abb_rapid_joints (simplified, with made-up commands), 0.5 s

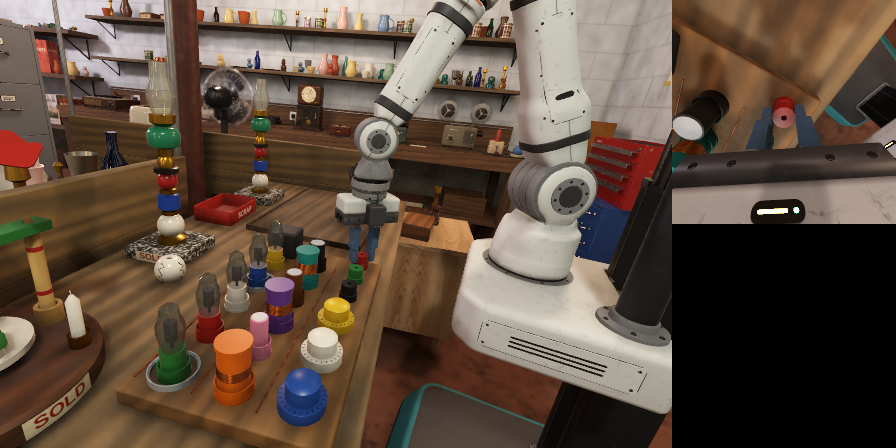R joints -27 15 139 0 27 72, 358 155 53, -1 0 -100, -70 -71 1, 25. Torso joints 384. Camera 167 747 340, 37 -86 -35, -90 -42 9
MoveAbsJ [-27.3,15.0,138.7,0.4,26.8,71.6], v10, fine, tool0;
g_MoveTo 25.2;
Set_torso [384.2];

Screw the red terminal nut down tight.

MoveAbsJ [-27.1,14.9,138.5,0.5,27.1,111.3], v10, fine, tool0;
g_MoveTo 0.1;
